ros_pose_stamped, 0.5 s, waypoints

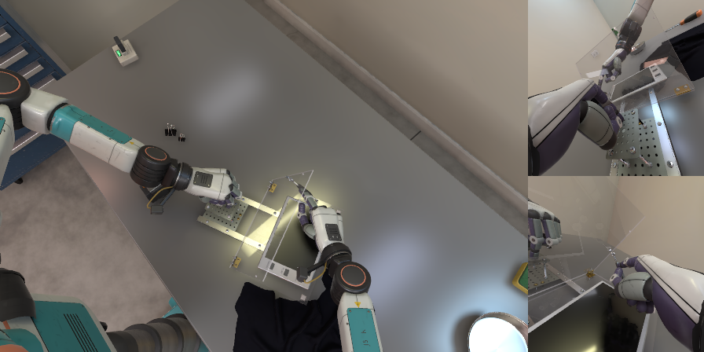R 522 -39 52, -9 57 -82, 71 62 35, 0, tips 33 78 94, 29 115 114, 5 29 74, -8 26 68, -19 29 65. L 410 99 70, 17 -30 -94, -66 67 -33, 0, tips 21 -44 80, 20 -41 114, 6 -36 87, -9 -31 78, -20 -32 71. Camera 362 -181 886, 18 32 -93, 76 -64 -8
right_pose: {position: {x: 0.5224, y: -0.0392, z: 0.0524}, orientation: {x: -0.353, y: -0.885, z: -0.259, w: 0.157}}
right_gripper: {position: 0.0000}
right_thumb: {thumb_x: 0.0327, thumb_y: 0.0782, thumb_z: 0.0941}
right_index: {index_x: 0.0285, index_y: 0.1149, index_z: 0.1137}
right_middle: {middle_x: 0.0054, middle_y: 0.0289, middle_z: 0.0741}
right_ring: {ring_x: -0.0084, ring_y: 0.0257, ring_z: 0.0685}
right_little: {little_x: -0.0194, little_y: 0.0285, little_z: 0.0647}
left_pose: {position: {x: 0.4096, y: 0.0992, z: 0.0701}, orientation: {x: -0.365, y: 0.915, z: -0.172, w: 0.022}}
left_gripper: {position: 0.0000}
left_thumb: {thumb_x: 0.0215, thumb_y: -0.0443, thumb_z: 0.0802}
left_index: {index_x: 0.0195, index_y: -0.0405, index_z: 0.1144}
left_middle: {middle_x: 0.0060, middle_y: -0.0363, middle_z: 0.0869}
left_ring: {ring_x: -0.0089, ring_y: -0.0313, ring_z: 0.0783}
left_little: {little_x: -0.0196, little_y: -0.0323, little_z: 0.0709}

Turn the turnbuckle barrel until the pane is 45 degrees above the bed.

right_pose: {position: {x: 0.5460, y: -0.0205, z: 0.0459}, orientation: {x: -0.349, y: -0.887, z: -0.257, w: 0.158}}
right_thumb: {thumb_x: 0.0333, thumb_y: 0.0779, thumb_z: 0.0944}
right_index: {index_x: 0.0288, index_y: 0.1095, index_z: 0.1161}
right_middle: {middle_x: 0.0053, middle_y: 0.0292, middle_z: 0.0738}
right_ring: {ring_x: -0.0087, ring_y: 0.0257, ring_z: 0.0687}
right_little: {little_x: -0.0185, little_y: 0.0287, little_z: 0.0644}
left_pose: {position: {x: 0.4096, y: 0.1018, z: 0.0608}, orientation: {x: -0.367, y: 0.915, z: -0.168, w: 0.021}}
left_thumb: {thumb_x: 0.0213, thumb_y: -0.0448, thumb_z: 0.0799}
left_index: {index_x: 0.0185, index_y: -0.0417, index_z: 0.1155}
left_middle: {middle_x: 0.0066, middle_y: -0.0366, middle_z: 0.0871}
left_ring: {ring_x: -0.0090, ring_y: -0.0311, ring_z: 0.0779}
left_little: {little_x: -0.0194, little_y: -0.0323, little_z: 0.0717}
